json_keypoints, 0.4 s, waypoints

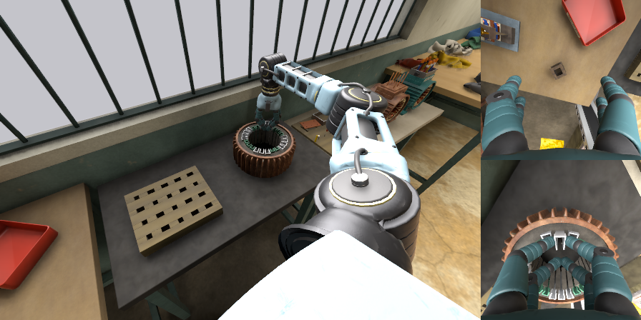R 444 -607 126, -1 -1 -100, -88 -48 2, 11, tips 18 -15 131, 19 13 131, -19 7 130, -19 -6 130. L 510 294 287, 0 0 -100, 0 -100 0, 112, tips 19 66 131, 19 -66 131, -19 -66 131, -19 66 131. Base. Head -49 46. Camera 106 -61 592, 45 -52 -72, -75 -66 0
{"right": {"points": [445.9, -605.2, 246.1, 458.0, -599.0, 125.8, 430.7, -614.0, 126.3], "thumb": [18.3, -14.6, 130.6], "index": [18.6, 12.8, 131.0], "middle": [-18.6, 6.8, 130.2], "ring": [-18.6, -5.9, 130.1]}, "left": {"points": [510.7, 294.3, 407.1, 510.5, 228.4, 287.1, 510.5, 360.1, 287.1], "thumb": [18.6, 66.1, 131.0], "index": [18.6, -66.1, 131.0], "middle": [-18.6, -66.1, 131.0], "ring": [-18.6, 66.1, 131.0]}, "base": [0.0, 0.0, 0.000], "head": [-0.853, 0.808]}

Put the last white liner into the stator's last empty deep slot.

{"right": {"points": [446.1, -605.4, 244.8, 464.5, -595.4, 124.4, 424.2, -617.5, 125.2], "thumb": [18.3, -22.2, 130.7], "index": [18.6, 19.9, 131.1], "middle": [-18.6, 17.9, 130.4], "ring": [-18.6, -18.5, 130.2]}, "left": {"points": [510.9, 294.0, 407.1, 510.8, 228.1, 287.1, 510.7, 359.8, 287.0]}, "base": [-0.1, 0.0, 0.000], "head": [-0.851, 0.807]}
